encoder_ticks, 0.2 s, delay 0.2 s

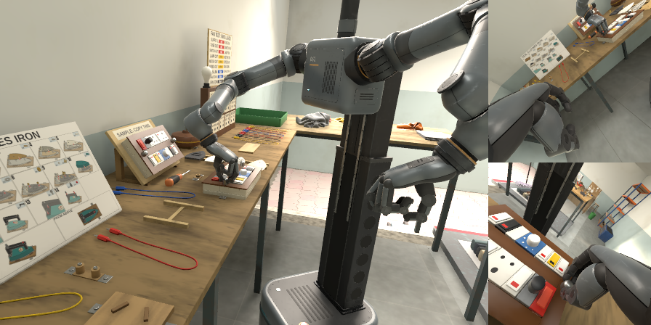R joints 60 31 -72 81 105 -79 -92, 470 -12 66, 0 -2 -100, -83 56 0, 10, tips 16 31 123, 24 57 124, 6 58 124, -13 40 62. L joints 52 118 -91 87 164 -54 -94, 349 607 201, 0 -1 -100, -77 64 -1, 11, tips 17 -27 108, 26 -66 109, 6 -44 75, -13 -40 67. Torso joints 759. Base. Camera 818 999 463, -36 -88 -30, -93 36 6
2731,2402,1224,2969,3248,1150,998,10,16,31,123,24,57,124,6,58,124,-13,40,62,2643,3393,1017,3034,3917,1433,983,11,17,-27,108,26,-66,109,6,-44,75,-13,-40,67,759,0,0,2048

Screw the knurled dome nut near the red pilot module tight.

2639,2582,1206,3228,3037,1519,1597,0,20,55,114,23,44,119,6,46,118,-13,41,58,2643,3392,1017,3034,3916,1435,984,11,17,-27,108,26,-66,109,6,-44,75,-13,-40,67,759,0,0,2048
